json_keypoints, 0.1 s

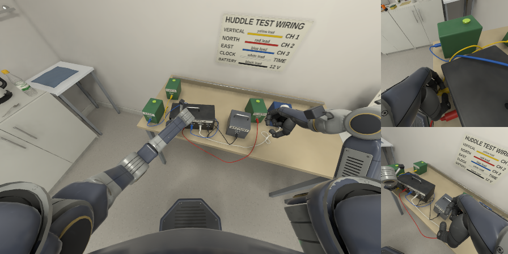R 373 -299 304, 0 34 -94, 100 0 0, 9, tips 18 30 106, 18 64 108, 6 43 74, -10 40 66, -21 39 60. L 583 81 35, 36 -22 -91, -6 -98 21, 1, tips 17 -35 106, 19 -57 107, 7 -45 63, -10 -43 55, -22 -42 50. Base. Camera 105 -2 699, 58 -1 -81, -2 -100 0
{"right": {"points": [372.9, -339.9, 417.0, 358.6, -298.8, 304.3, 387.4, -298.9, 304.3], "thumb": [17.6, 29.9, 106.3], "index": [17.8, 64.2, 107.9], "middle": [6.5, 43.3, 74.5], "ring": [-9.7, 40.0, 65.8], "little": [-21.3, 39.2, 59.9]}, "left": {"points": [540.8, 107.4, 143.6, 582.8, 70.8, 36.8, 584.1, 91.7, 32.3], "thumb": [17.3, -34.7, 105.5], "index": [18.5, -56.9, 107.3], "middle": [6.5, -45.4, 62.9], "ring": [-10.2, -43.4, 55.5], "little": [-22.2, -42.4, 50.4]}, "base": [0.0, 0.0, 0.000]}

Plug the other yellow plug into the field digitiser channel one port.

{"right": {"points": [373.6, -340.2, 416.7, 359.0, -299.1, 303.9, 388.3, -299.1, 303.9], "index": [17.3, 64.7, 107.1], "middle": [6.5, 43.4, 74.6], "ring": [-9.8, 39.9, 65.8], "little": [-21.1, 39.2, 60.0]}, "left": {"points": [538.2, 107.5, 142.8, 579.9, 71.5, 35.7, 581.3, 91.0, 31.5], "thumb": [19.9, -50.4, 96.6], "index": [22.0, -41.0, 97.3], "middle": [6.5, -45.4, 63.0], "ring": [-10.4, -42.8, 55.9], "little": [-21.8, -42.4, 50.3]}, "base": [0.5, -0.1, 0.000]}
